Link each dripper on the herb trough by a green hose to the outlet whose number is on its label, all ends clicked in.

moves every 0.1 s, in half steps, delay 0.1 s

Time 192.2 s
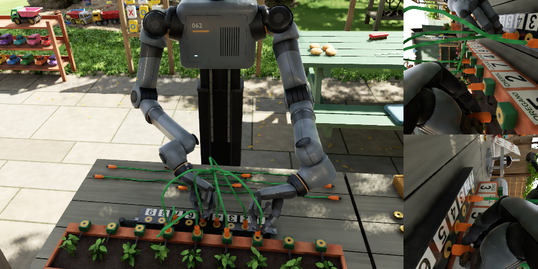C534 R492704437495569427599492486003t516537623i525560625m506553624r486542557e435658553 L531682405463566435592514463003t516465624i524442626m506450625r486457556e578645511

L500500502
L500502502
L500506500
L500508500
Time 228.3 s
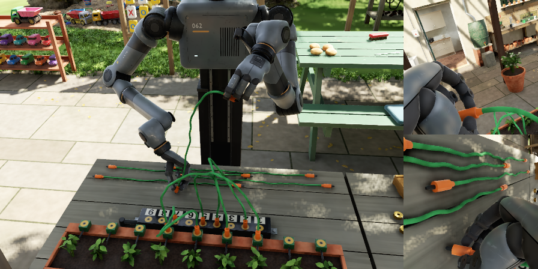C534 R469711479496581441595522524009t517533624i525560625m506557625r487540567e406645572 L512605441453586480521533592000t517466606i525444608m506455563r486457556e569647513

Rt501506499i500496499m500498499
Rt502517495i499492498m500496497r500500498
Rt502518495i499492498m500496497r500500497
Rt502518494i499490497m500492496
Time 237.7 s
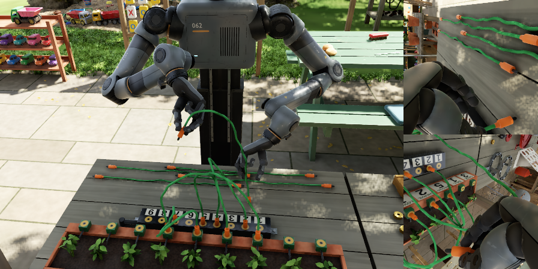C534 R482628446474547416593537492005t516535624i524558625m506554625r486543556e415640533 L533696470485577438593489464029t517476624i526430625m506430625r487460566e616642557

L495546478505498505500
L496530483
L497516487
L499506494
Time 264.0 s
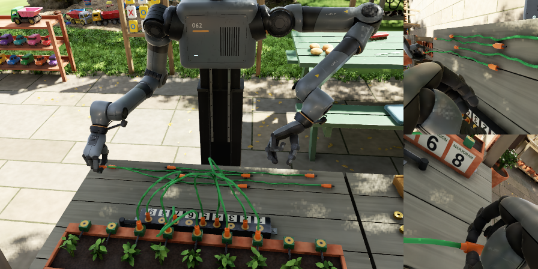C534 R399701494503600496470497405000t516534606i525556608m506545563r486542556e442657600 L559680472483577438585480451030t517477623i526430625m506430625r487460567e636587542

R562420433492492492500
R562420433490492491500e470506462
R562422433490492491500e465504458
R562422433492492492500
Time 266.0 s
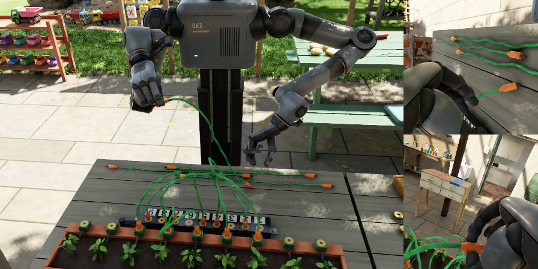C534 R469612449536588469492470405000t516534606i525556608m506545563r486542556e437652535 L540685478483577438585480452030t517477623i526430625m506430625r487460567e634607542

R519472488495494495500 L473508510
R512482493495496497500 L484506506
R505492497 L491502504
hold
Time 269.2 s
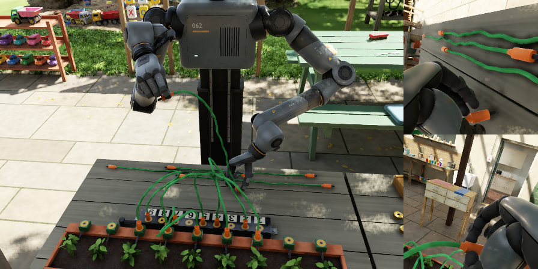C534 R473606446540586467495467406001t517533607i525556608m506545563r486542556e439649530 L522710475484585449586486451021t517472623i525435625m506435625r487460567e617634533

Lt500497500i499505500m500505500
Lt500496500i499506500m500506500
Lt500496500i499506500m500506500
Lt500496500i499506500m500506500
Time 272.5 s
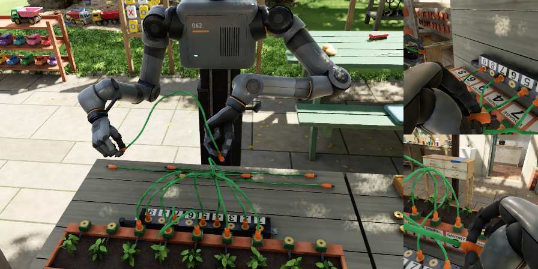C534 R429667465555581481489485402001t517533607i525556608m506545563r486542556e436661575 L503654454496563422590469470005t516467624i524444625m506447624r486457556e608632517

R520616526506502493500e511498546 L406418481484496498500t503480494i499512496m500508497
R527616525506502491500e504496542 L410422480484494498500t503478492i499513495m500509496
R527616525508500492500e512498528 L416428481486494499500t504475491i499515495m500510495
R525610523508500492500e518500513 L425436486488496499500t504472489i499517493m500512493
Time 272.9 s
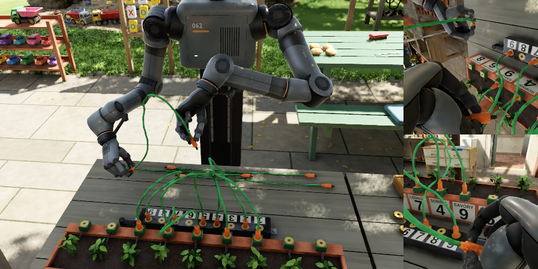C534 R433691471560578485487491401001t517533607i525556608m506545563r486542556e437660585 L484637449501553415591465478005t516467624i524444625m506447624r486457556e587631501

R520598517508500492500e496496507 L445452489490498500500
R514582512506500493500e484496500 L465470493494498501500
R507562506506502493500e487500493 L484486498m500512494
R504546501506502493500t503510495i499490494e495502486 L496494499t504478493i499513495m500509496
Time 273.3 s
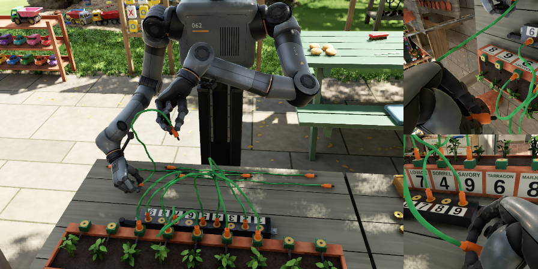C534 R437712475565575489487497401001t518533607i525556608m506545563r486542556e437660586 L473627446503548413591463482004t515467624i524445625m506448624r486457557e573626494

R500530500t501504498i500496498e497502487 Lt504479493m500508496
R500518500502500499500t500499500i500501500e499502489
Rt500499500 Lm500509496
R498500500t500499500i500502500 L500500502
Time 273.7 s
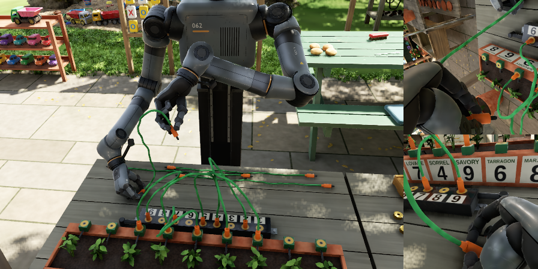C534 R438717475567573491487500401003t517532607i525558608m506545563r486542556e436660584 L473627446503548412591463482005t515467624i524445625m506448624r486457557e573626494

R489492501500500500500t500498500i500502500
R479484503t500495500i501507500m500500502r500499502
R464472505t500489500i501513500m500499505r500499505
R450460510t500492500i501511500m500498507r500499505
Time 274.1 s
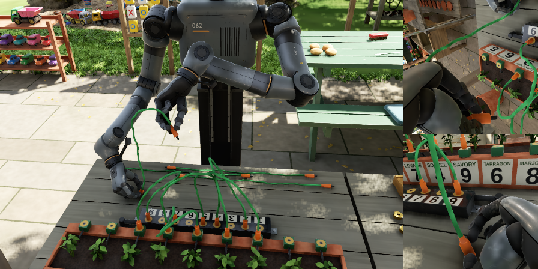C534 R435715475567573491486500401009t517528607i525563608m506545564r487542557e435660584 L473627446503548412591463482005t515467624i524445625m506448625r486457557e573626494

R444448517i501506500m500499507r500499506
R443438529m500500506r500499505
R451430548t500500501r500499504
R462422561m500500502
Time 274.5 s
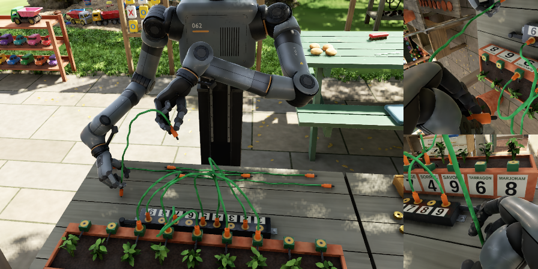C534 R423704480567573491486500401019t517521607i526571609m506544573r487540565e429657587 L473627446503548412591463482005t515467624i524445625m506448625r486457557e573626494

R473422568m500500501r500500501
R482428566m500500501r500500501
R488448550
R492466531
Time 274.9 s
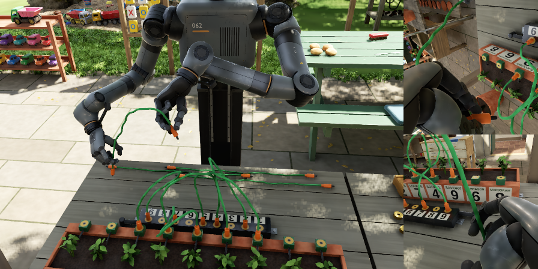C534 R417688494567574491486500401019t517521608i526571609m506544575r487540566e427652600 L473627447503548412591463482005t515467624i524445625m506448625r486457557e573626494

R497484514
hold
hold
hold
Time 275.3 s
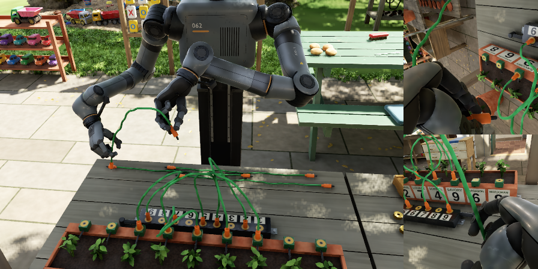C534 R416685496567573491486500401019t517521608i526571609m506544575r487540567e427650604 L473627446503548412591463482005t515467624i524445625m506448625r486457557e573626494

hold
hold
Rt500499502i500502504m500500502
Rt500493509i501510512m500502516
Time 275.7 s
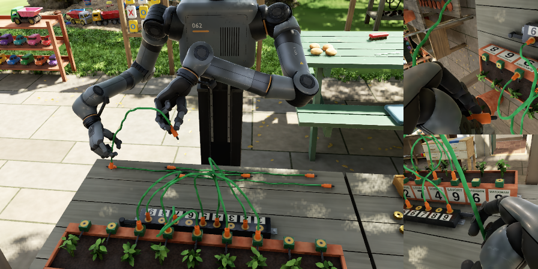C534 R416685496568573491486500401019t517521608i526571609m506544575r487540567e427651603 L473627446503548412591463482005t515467624i524445625m506448625r486457557e573626494

Rt500480514i502523515m500520538
Rt500472512i503529510m500544545
Rt500475505i502520503m500554531
Rm500543512
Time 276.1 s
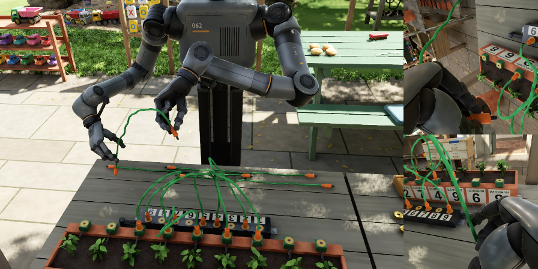C534 R416685496568573491486500401072t517497623i528600625m506572620r487540567e427651603 L473627446503548412591463482005t515467624i524445625m506448625r486457557e573626494

Rt500493499i500504499m500525501
hold
hold
hold
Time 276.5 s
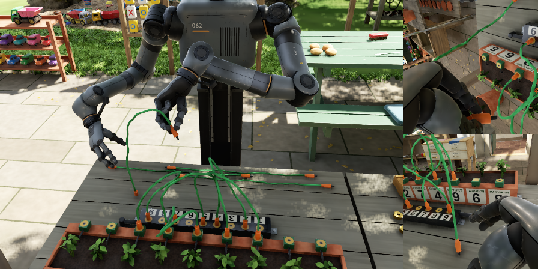C534 R416685496568573491486500401096t517487622i529606623m506607625r487540567e427651603 L473627446503548412591463482005t515467624i524445625m506448625r486457557e573626494

R504500499488482514500t500512502i499495502m500495500
R509500498477466527500t500518502i499489502m500489500
R511500499473458535500t500517501i499489501m500488500
R511500499470454538500t500512500i499489500m500488500
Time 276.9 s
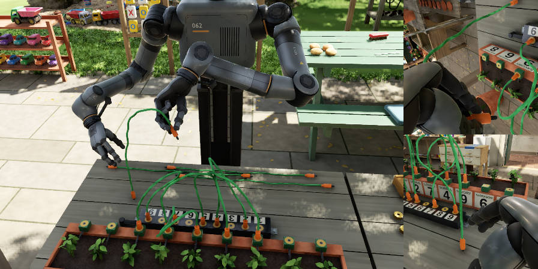C534 R417685496559580493503489401081t517500624i528598625m506599625r487540567e426650603 L473627446503548412591463482005t515467624i524445625m506448625r486457557e573626494

R513500499468452539500t500512500i499491499m500488500
R513502499468452539500t500514500i499490500m500488500e489498493
R513502499468452537500t500510500i499489500m500488500e489498493
R513500499468452537500t500505500i499488500m500488500e487494495
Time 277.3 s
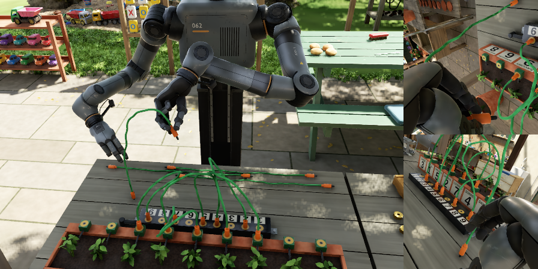C534 R419686496537592489542473414052t517516624i527585625m506584625r487540567e423649602 L473627446503548412591463482005t515467624i524445625m506448625r486457557e573626494

R513502499468452539500t500502500i499489500m500488500
R512504501468452539500t500502500i500495500m500495500
R512504503470452540500t500502500i499494500m500495500
R512504503470452540500t500503500
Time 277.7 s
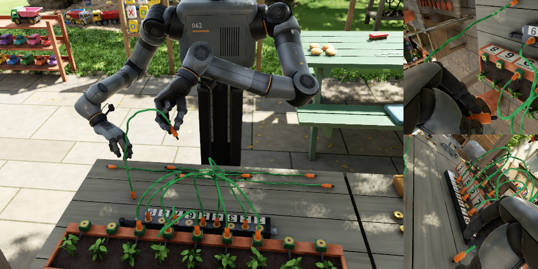C534 R421687495516596475577472442037t517520624i526574625m506573625r487540567e420648602 L473627446503548412591463482005t515467624i524445625m506448625r486457557e573626494

R510504500468452537500t500501500i500499500m500499500
R510506500468452537500t500507499i500496499m500496499r500500499
R510506502468452539500t500502500i500499500m500499500r500501500
R510506502470452540500t500505499i500497499m500497499r500500499
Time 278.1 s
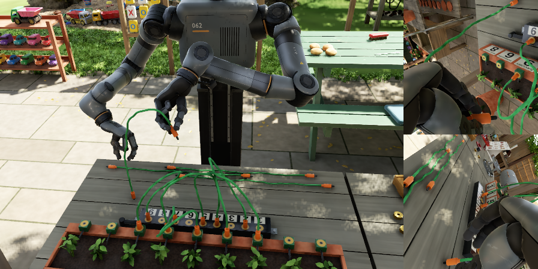C534 R422688495501590456597488479029t517524623i526570624m506569624r487540566e417645603 L473627446503548412591463482005t515467624i524445625m506448625r486457557e573626494

R511504499471456536500t500499500i500501500m500501500r500500501
R512506495474462531500
R517504488482472522500
R521502481488482514500
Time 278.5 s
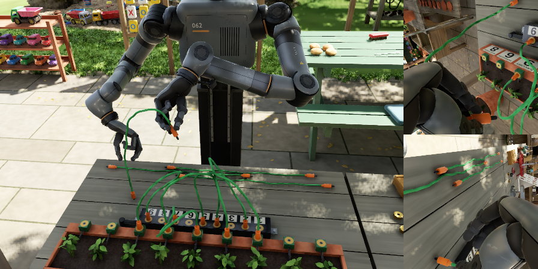C534 R425688494497578438599512509028t517524623i526570624m506569624r487540567e415642605 L473627446503548412591463482005t515467624i524445625m506448625r486457557e573626494

R523500475494490507500m500501500
R523500475
R519500480e504514483
R513500489
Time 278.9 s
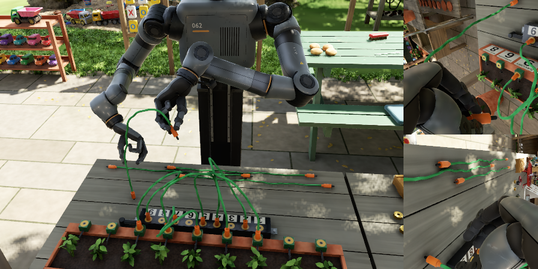C534 R430688488497576435597517515029t517524623i526570624m506570624r487540567e414644601 L473627446503548412591463482005t515467624i524445625m506448625r486457557e573626494

R505500495
hold
hold
R498518491499502496500
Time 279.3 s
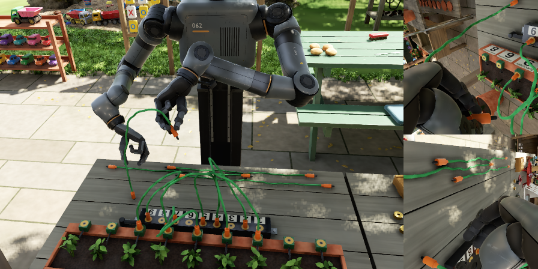C534 R431689487497576435597516515029t517524623i526570624m506570624r487540567e414645599 L473627446503548412591463482005t515467624i524445625m506448625r486457557e573626494

R495538480497502489500
R494550474496502484500
R492554473498502483500
R495552472498502483500
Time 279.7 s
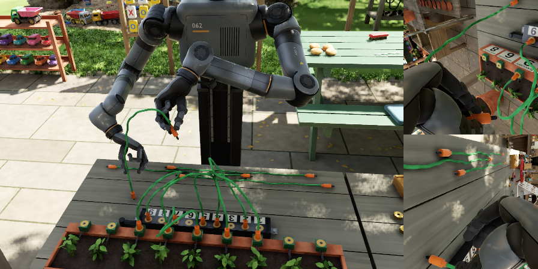C534 R430697483503574433599508513029t517524623i526570624m506570624r487540567e416647596 L473627446503548412591463482005t515467624i524445625m506448625r486457557e573626494

R497548472498502485500
R498540475499502489500
R497530477
R500520482499500498500
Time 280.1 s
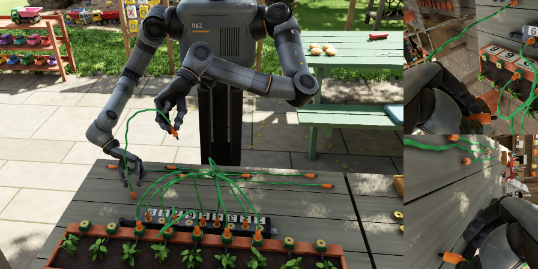C534 R429706477509573433599499512029t517524623i526570624m506570624r487540567e417651589 L473627446503548412591463482005t515467624i524445625m506448625r486457557e573626494

R501512488
hold
R500500498
hold
hold
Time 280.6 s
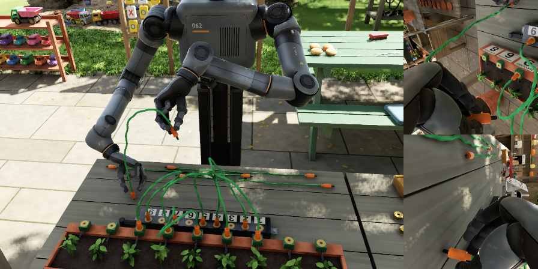C534 R429709475509573432599498512029t517524623i526570624m506570624r487540567e418652585 L473627446503548412591463482005t515467624i524445625m506448625r486457557e573626494

R499506494
R501512488t500502500i500498500m500498500
R501510486t500504500i500496500m500496500
R502506492m500496500
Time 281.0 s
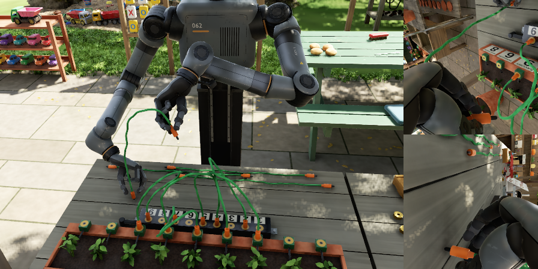C534 R430710473509573432599498512028t517525623i526569624m506569624r487540567e418652584 L473627446503548412591463482005t515467624i524445625m506448625r486457557e573626494

R501502496t500504500i500496500m500496500
Ri500496500m500496500
R500500500t500503500i500496500m500496500
Rt500503500i500496500m500495500
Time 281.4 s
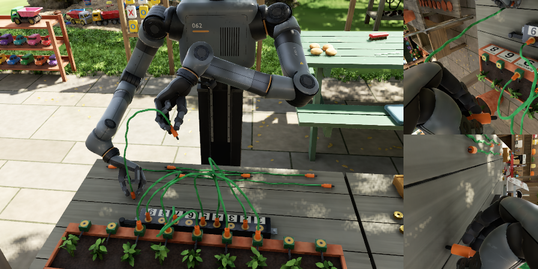C534 R430711472509573432599499512018t517529623i525564624m506564624r487540567e418653582 L473627446503548412591463482005t515467624i524445625m506448625r486457557e573626494

Rt500503500i500496500m500495500
Rt500503500i500496500m500495500
Rt500503500i500495500m500495500
Rt500501500i500500501m500495500
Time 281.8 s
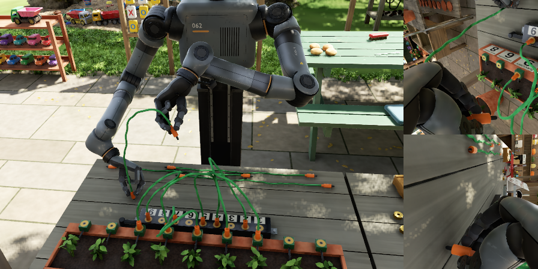C534 R430711472509573432599499512010t517532623i525560625m506558624r487540567e418653582 L473627446503548412591463482005t515467624i524445625m506448625r486457557e573626494

Rt500499500i500501500m500495500
Rt500501500i500498499m500499500
Rt501511497i499493498m500497498r500500498
Rt502520494i499489497m500494496r500500497
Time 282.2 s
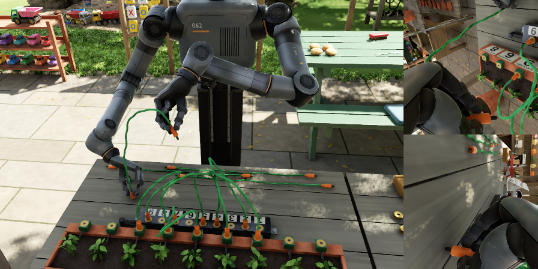C534 R430711472509573432599499512009t517531624i525559625m506555625r487540567e418653582 L473627446503548412591463482005t515467624i524445625m506448625r486457557e573626494

Rt502517494i499491497
Rt502518494i499489496m500492496r500500497
Rr500500497
Rr500500497
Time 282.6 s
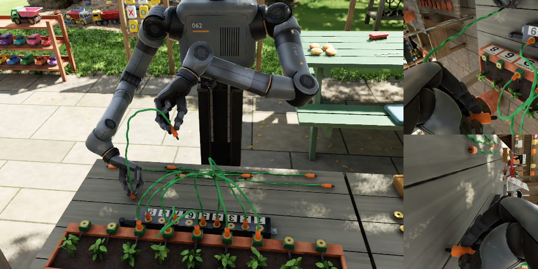C534 R430711472509573432599499512005t517534623i524557625m506555624r487540563e418653582 L473627446503548412591463482005t515467624i524445625m506448625r486457557e573626494

Rr500500497
hold
Rr500501497
R500482500498502500500 L505526503501500504500
R500458498 L513562507506498510500
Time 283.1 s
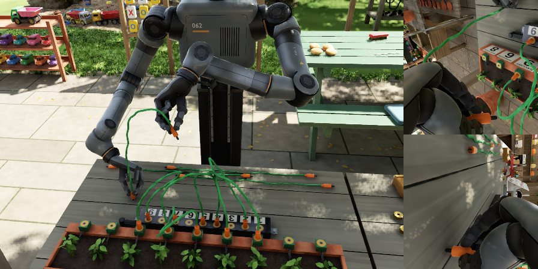C534 R430711472509573432599498512005t516534623i524557625m506555624r487541559e418653582 L473627446502548412591463482005t515467624i524445625m506448625r486457557e573626494

R498434493499504498500r500501498 L518592511509498515500t503478492m500509495
R496418484 L519602513508498516500t503478493
R490406475499504498500 L519608513508498516500
R484394463499504498500e480490474 L519608513508498516500
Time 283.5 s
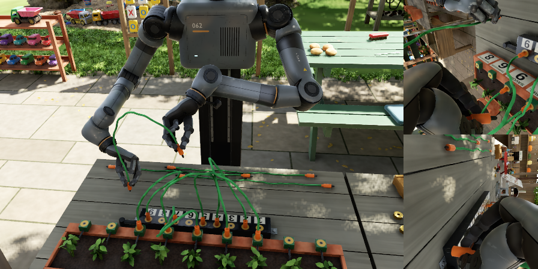C534 R429696470508572431600497509005t516534623i524557625m506554624r487542557e416651584 L476647449498553415595474482005t515467624i524445625m506448625r486457556e580635502

R482390456499504498500 L520610511508498516500
R483392453499502498500 L520610511508498516500
R486410441497502495500 L520610511508498516500e520542569
R489436427497504495500 L520606511508498516500e512538567
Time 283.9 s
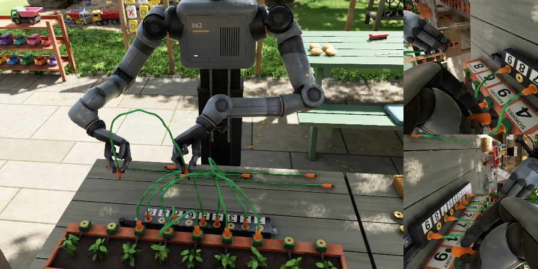C534 R425673460508571430600496507005t516534623i524557625m506554624r487542556e410648577 L480671451493558419598487482005t515467624i524445625m506448625r486457556e587645516

R493476412499504498500 L516598504510498517500e507530555
R496510398499504498500 L510586492510498517500
R499532395499504498500t503520493i499488496m500491496r500501500 L506566475508498516500
R502542402499504498500t503522492i499487495m500490495 L502546459508498516500
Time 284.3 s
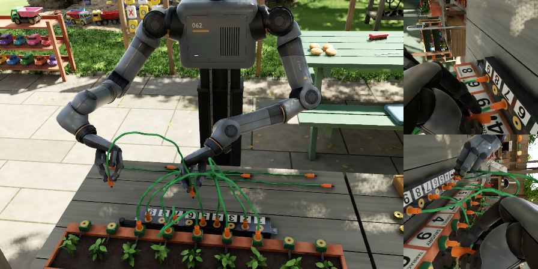C534 R424670441508570429600493504005t516534623i524557625m506554624r487542556e409646559 L483691452487563423599501483005t515467624i524445625m506448625r486457556e588652527

R503544420496504499500t503525490i499486494m500488494 L495530453508500516500
R503544439496504499500i499485494 L493522453509500515500
R501536461 L495514462505498512500
R501524478498502500500t504526490 L498508475504498507500
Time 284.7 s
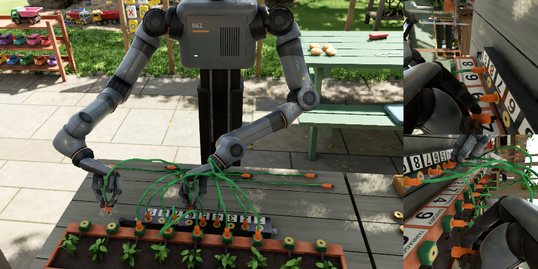C534 R424679424507569428600492502004t516534623i524557625m506554624r486543556e413644543 L482698442480565427598513485005t515467624i524445625m506448625r486457556e585651524

R500512490t504525490 L499504489
Rt503518494i499489496m500491496 L501500496500500502500
R500500500
Rt503519494
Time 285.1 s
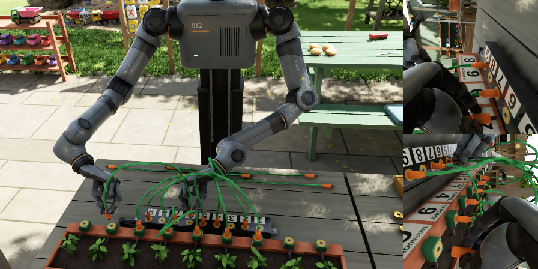C534 R424681422507569428600492502005t516534623i524557625m506554625r486543556e415644539 L482698439479565428598516486005t515467624i524445625m506448625r486457556e583650521

hold
hold
R505506495 L496506501
R508512492 L492514498
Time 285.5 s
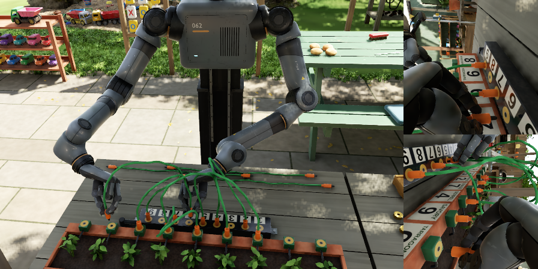C534 R424681422507569428600492502005t516534624i524557625m506554625r486543556e415644539 L481698439479565427598516485005t515467624i524445625m506448625r486457556e583650522

R508514492 L493516496
R506514493 L495514497
R503510497 L498510500
R502508500 L500508502
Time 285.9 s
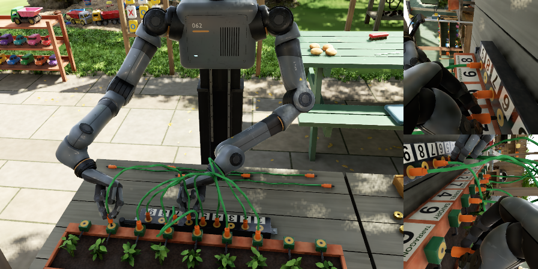C534 R425684420507569428600492502005t516534624i524557625m506554625r486543556e416644538 L480702438479565427598516485005t515467624i524445625m506448625r486457556e581651522

R502506500 L501508502
R502508500 L502508500
R500508500 L500508500
R500510500 L500508500
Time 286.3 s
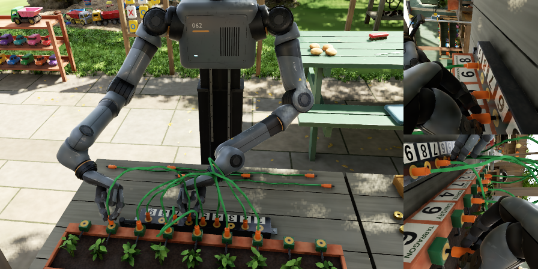C534 R426685420507569427600492502005t516534624i524557625m506554625r486543556e417644537 L480703439478565427598516485005t515467624i524445625m506448625r486457556e580652522

Rt503521493i499488496m500490495 L500508500t504477492i499514495
Rt503523491i499486495m500489494 Lt504474490i499515494m500511494
Rt504526490i499485495m500487494 Lt505472489i499516494m500512494
Rt504527489i499484494m500487493 Lt505471488i499517493m500512493
